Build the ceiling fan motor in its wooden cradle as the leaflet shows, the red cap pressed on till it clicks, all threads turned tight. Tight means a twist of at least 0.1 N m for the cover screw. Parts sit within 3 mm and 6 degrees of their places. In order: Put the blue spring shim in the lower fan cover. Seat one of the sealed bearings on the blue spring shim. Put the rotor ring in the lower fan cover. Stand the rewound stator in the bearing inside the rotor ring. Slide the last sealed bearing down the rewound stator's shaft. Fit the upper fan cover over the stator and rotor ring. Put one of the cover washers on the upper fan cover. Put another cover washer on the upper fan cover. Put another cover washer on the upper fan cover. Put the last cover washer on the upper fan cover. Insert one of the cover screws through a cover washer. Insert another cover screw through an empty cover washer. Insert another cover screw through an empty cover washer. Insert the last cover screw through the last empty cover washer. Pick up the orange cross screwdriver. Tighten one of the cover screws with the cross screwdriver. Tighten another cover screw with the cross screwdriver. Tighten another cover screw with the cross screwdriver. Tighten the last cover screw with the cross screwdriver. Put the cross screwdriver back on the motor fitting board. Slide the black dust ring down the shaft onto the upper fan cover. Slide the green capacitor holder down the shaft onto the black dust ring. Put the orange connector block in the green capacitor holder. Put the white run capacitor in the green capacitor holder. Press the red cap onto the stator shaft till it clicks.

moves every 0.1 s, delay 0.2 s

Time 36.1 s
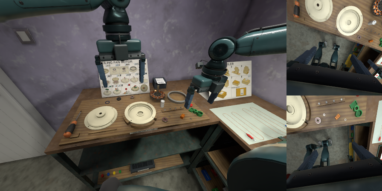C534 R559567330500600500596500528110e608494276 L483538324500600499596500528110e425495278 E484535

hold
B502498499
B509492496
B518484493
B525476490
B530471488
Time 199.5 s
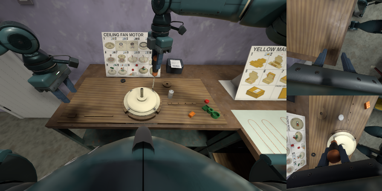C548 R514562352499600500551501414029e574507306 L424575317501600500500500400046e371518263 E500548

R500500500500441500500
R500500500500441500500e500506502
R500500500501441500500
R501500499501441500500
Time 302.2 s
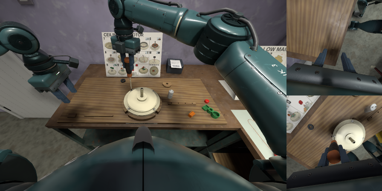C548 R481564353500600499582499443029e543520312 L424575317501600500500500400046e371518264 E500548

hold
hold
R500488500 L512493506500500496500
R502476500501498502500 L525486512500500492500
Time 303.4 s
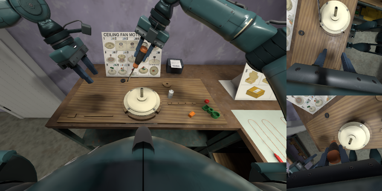C548 R496549349450586503586550489029e584527309 L453558330533594500500500400046e381510277 E500548

R508497497502496507500 L545472522500500484500e521495521
L546472521501500484500e521498521
R500500500500500501500 L543481518501500486500e520501520
L539494513500500490500e519503518
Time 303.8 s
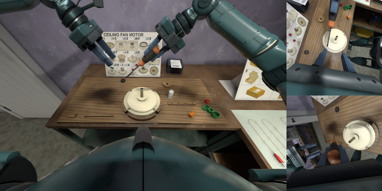C548 R504547346430571500571570501029e597537303 L473545339554584499500499400046e390507287 E500548

L530504508500500494500e514504513
L519509503
L508508501501500499500
hold
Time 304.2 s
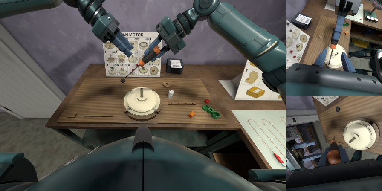C548 R504547346429571500571571501029e597537303 L489541345566575499500499400046e398508294 E500548

hold
hold
hold
L507507500
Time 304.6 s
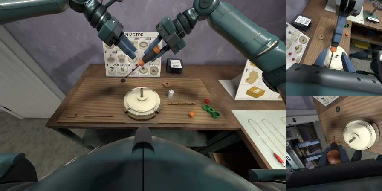C548 R504547346429571500571571501029e597537303 L492543345567574500500500400046e399509295 E500548

L514515500
R501500500 L517519500
L516519500
L513515500
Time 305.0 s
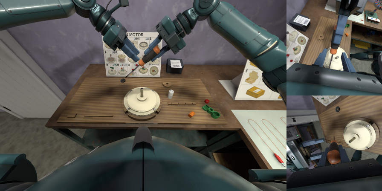C548 R504547346429571500571571501029e597537303 L495547345567574500500500400046e400510297 E500548

L509510500
L505505500
Le501496499
hold
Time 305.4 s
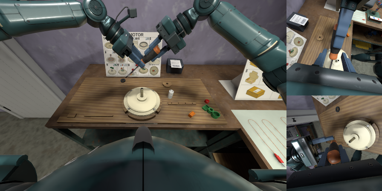C548 R504547346429571500571571501029e597537303 L500553345567574500500500400046e403512300 E500548

hold
L500500500500500500460
L500500500500500500460
L500500500500500500460
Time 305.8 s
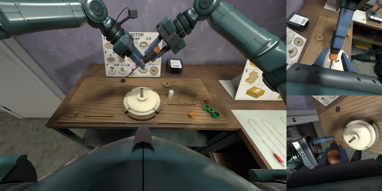C548 R504547346429571500571571501029e597537303 L500553345567574500500500400046e404511300 E500548

hold
hold
hold
hold
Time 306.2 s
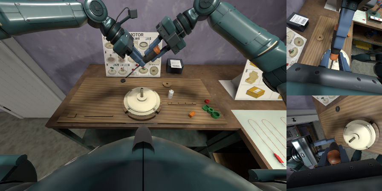C548 R504547346429571500571571501029e597537303 L500553346567574500500500400026e404511300 E500548

hold
R500500501500500500526
hold
hold
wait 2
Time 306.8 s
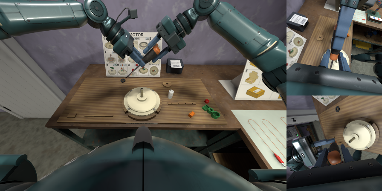C548 R504547346429571500571571501046e597537303 L500553345567574500500500400026e404511300 E500548

hold
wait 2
R505495499
R513486499
R524478499500500499500
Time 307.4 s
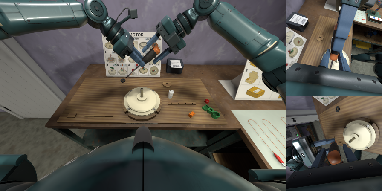C548 R504547346429571500571571501055e597537303 L500553345567574500500500400026e404511300 E500548

R535475497500500498500
R541486491500500494500
R543508484500500488500
R543524480500500484500e524495479 L493504498500503501500
